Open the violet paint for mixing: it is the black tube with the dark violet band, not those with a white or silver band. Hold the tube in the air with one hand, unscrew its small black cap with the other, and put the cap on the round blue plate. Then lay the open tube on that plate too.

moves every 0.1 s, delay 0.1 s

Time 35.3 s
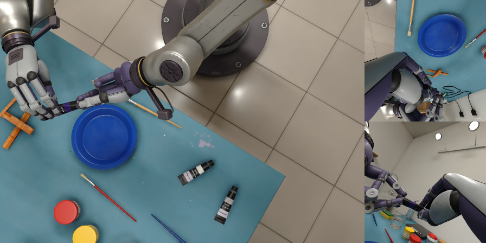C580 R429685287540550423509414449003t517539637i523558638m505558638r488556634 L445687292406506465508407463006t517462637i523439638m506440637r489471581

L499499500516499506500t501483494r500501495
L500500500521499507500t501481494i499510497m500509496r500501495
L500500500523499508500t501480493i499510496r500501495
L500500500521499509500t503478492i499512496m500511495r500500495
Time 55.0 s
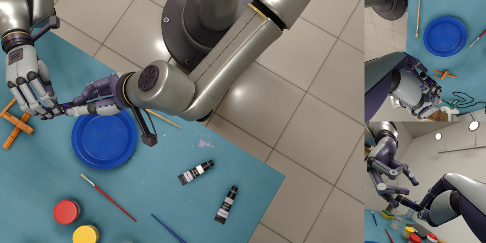C580 R429685287540550423509414449003t516538637i523557638m506557638r488554633 L444677287405524481488413451043t517471637i527396639m506426638r490474590

hold
Li499507500
Li499508500m500498500
Li499508500m500496501
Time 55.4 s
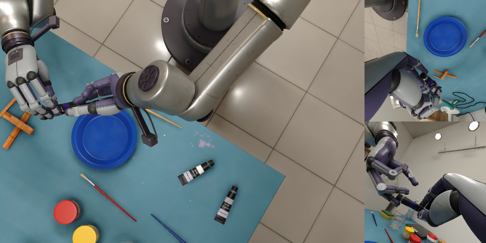C580 R429685287540550423509414449003t517538637i523558638m505557638r488554632 L444677287405524481488413451039t517471637i527401639m505428637r490474590

Li499509500m500494501
Li499510500m500492502
Li499510500m500491503
Li499510500m500491503
Lm500491503
Lm500490503
L499500499501500501500
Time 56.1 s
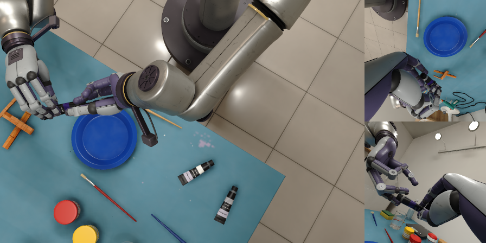C580 R429685287540550423509414449003t517538637i523558638m506557638r488553632 L444677287405524481488414451040t517471637i527402639m505427638r490474590

L500502498507499502500m500490503
L501504497513498504500m500490503
L501505496516498505500m500489503
L501504495515499505500m500490502
